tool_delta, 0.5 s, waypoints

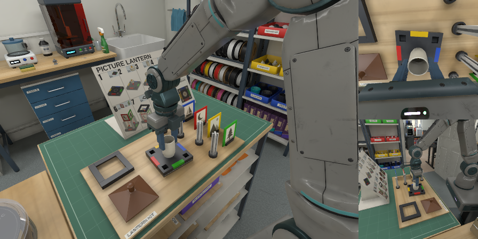R -46 407 457, 0 100 0, 72 0 70, 43. Camera 492, -1 57 82, 100 2 0

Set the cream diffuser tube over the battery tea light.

R500500509500500500490
